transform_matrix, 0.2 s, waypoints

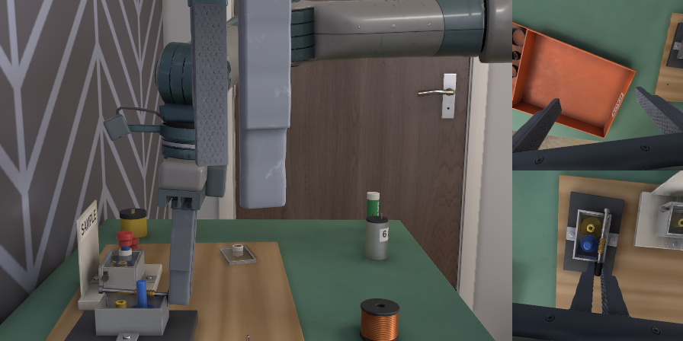R 688 -139 60, 8 -2 -100, -28 -96 0, 12. L 697 176 268, 0 0 -100, 0 -100 0, 128. Base. Camera 790 563 338, -27 -95 -18, -96 27 0
right matrix: 0.956 -0.281 0.080 0.688 -0.281 -0.960 -0.020 -0.139 0.083 -0.004 -0.997 0.060; gripper: 0.012
left matrix: 1.000 0.000 -0.002 0.697 0.000 -1.000 0.000 0.176 -0.002 0.000 -1.000 0.268; gripper: 0.128
base: 0.000 0.000 0.000

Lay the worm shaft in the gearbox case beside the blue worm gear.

right matrix: 0.958 -0.282 0.054 0.689 -0.281 -0.960 -0.013 -0.139 0.055 -0.003 -0.998 0.050; gripper: 0.000
left matrix: 1.000 0.000 -0.003 0.697 0.000 -1.000 0.000 0.176 -0.003 0.000 -1.000 0.268
